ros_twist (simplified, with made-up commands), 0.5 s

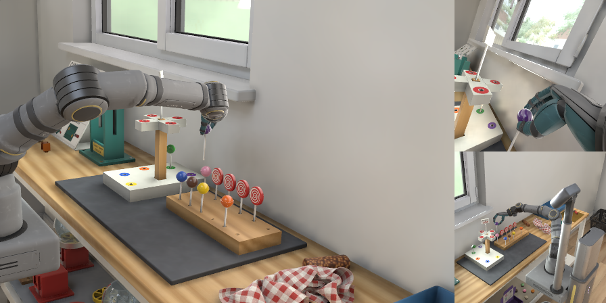R 602 20 223, 8 56 -82, 80 45 39, 21, tips 13 22 105, 17 56 105, 3 54 105. Base. Camera -175 -1154 546, 56 78 -26, 82 -57 5

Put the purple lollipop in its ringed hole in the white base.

twist: {linear: {x: 0.068, y: 0.197, z: -0.097}, angular: {x: 0.01, y: -0.02, z: 0.25}}
gripper: {position: 0.006}
thumb: {thumb_x: 0.000, thumb_y: 0.000, thumb_z: 0.000}
index: {index_x: 0.000, index_y: 0.000, index_z: 0.000}
middle: {middle_x: 0.000, middle_y: 0.000, middle_z: 0.000}
cmd_vel: {linear: {x: 0.000, y: 0.000}, angular: {z: 0.000}}
